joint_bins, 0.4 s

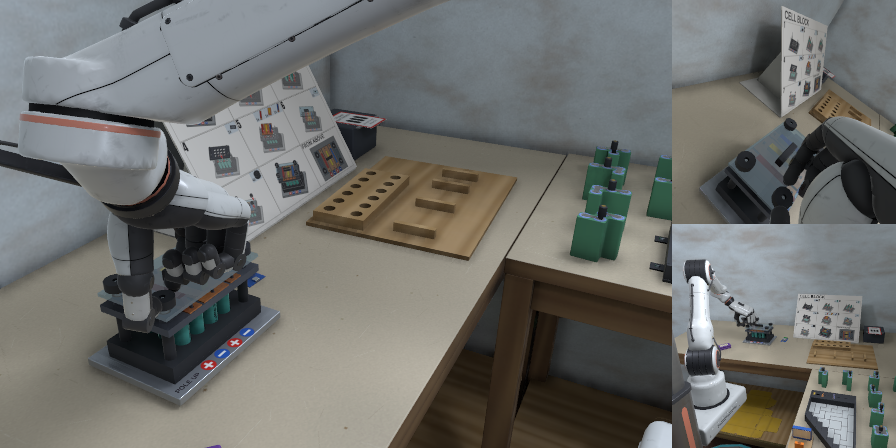R joints -28 19 98 -66 81 94, 636 136 102, 12 1 -99, 36 -93 3, 15, tips 24 40 154, 25 93 156, 9 61 105, -14 57 94, -31 56 84. Torso joints 395. Base. Camera 173 497 469, 51 -74 -44, -83 -56 0

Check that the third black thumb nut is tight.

128 128 129 128 127 129 25 128 130 128 128 127 128 128 128 128 128 128 128 128 128 128 128 128 128 128
